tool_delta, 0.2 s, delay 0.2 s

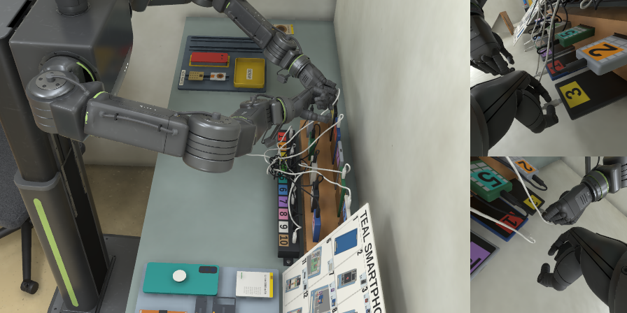R 240 876 1023, 97 14 -22, 22 0 98, 9, tips 14 24 90, 15 55 91, 5 36 63, -8 34 56, -18 33 50. L 273 931 1142, 91 40 -7, 5 4 100, 2, tips 14 -28 91, 15 -48 93, 5 -37 54, -9 -36 48, -19 -35 43. Base. Camera 1109, 0 71 71, 100 0 0

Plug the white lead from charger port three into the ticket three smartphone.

R500500500500500500499t500500501i500500500m500500500r500500499l501500499 L500500500500500500498t501494497i501506496m500500500r500500500l501500499 B500500500
